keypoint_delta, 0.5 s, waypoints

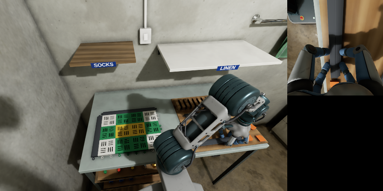R 475 687 392, 0 100 0, 61 0 80, 45, tips 0 -32 156, 31 0 156, 0 31 156, -32 0 156. Base. Camera 1540, 0 67 74, 100 0 0

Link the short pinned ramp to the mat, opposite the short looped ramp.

R475457506502498510493500478t500509497i487500495m500488495r516500494 B500500500
